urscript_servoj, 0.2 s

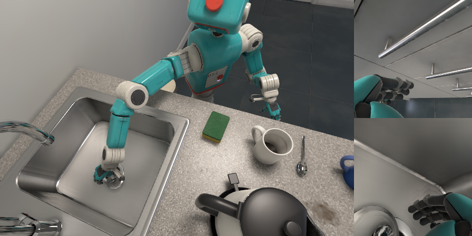R joints -47 113 -7 56 -81 33 -100, 269 -563 36, 0 -1 -100, 7 -100 1, 44, tips 10 4 82, 14 58 83, 3 58 83, -8 59 80, -19 60 72. L joints 13 23 -14 139 12 -102 27, 314 133 38, 0 0 -100, -100 0 0, 63, tips 10 8 81, 14 -69 82, 3 -70 83, -8 -70 80, -19 -69 68. Torso joints 244. Camera 531 -343 740, -48 16 -86, 41 91 -6
servoj([-0.8170, 1.9757, -0.1225, 0.9837, -1.4131, 0.5749, -1.7446]) # right
rq_move(78) # right
set_thumb([0.010, 0.004, 0.082]) # right
set_index([0.014, 0.058, 0.083]) # right
set_middle([0.003, 0.058, 0.083]) # right
set_ring([-0.008, 0.059, 0.080]) # right
set_little([-0.019, 0.060, 0.072]) # right
servoj([0.2352, 0.4062, -0.2438, 2.4251, 0.2028, -1.7716, 0.4697]) # left
rq_move(0) # left
set_thumb([0.010, 0.008, 0.081]) # left
set_index([0.014, -0.069, 0.082]) # left
set_middle([0.003, -0.070, 0.083]) # left
set_ring([-0.008, -0.070, 0.080]) # left
set_little([-0.019, -0.069, 0.068]) # left
set_torso([0.244])

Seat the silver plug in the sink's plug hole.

servoj([-0.6617, 1.9979, -0.2179, 1.0541, -1.4436, 0.6191, -1.7249]) # right
set_index([0.014, 0.059, 0.083]) # right
